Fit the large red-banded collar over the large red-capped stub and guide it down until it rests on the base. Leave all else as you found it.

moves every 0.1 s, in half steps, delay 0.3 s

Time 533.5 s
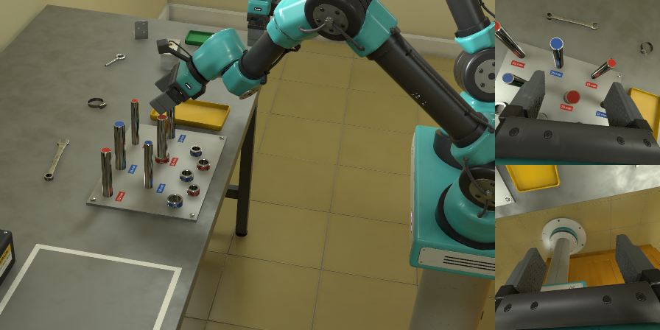C534 R524723732499600500517500599094 L467731662425567502503500600081

hold
hold
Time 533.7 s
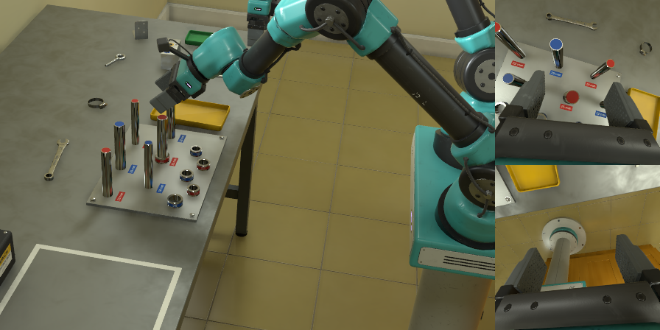C534 R524723732499600500517500599094 L467731663425567502503500600081

hold
hold
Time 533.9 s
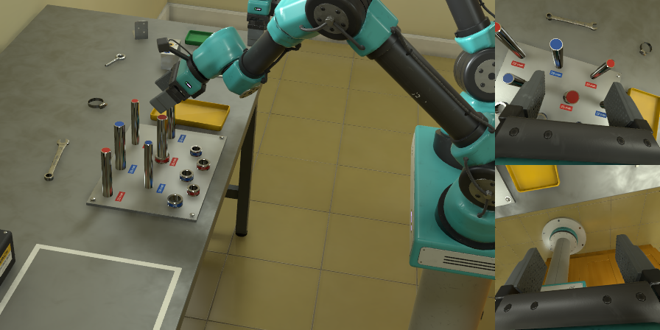C534 R524723732499600500517500599094 L467731663425567502503500600081

hold
hold
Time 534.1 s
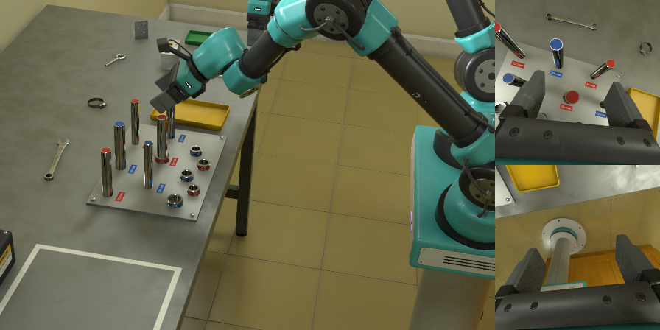C534 R524723732499600500517500599094 L467731663425567502503500600081

hold
hold
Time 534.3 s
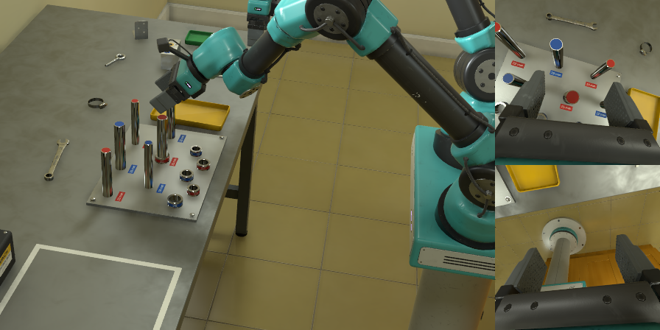C534 R524723732499600500517500599094 L467731663425567502503500600081

done
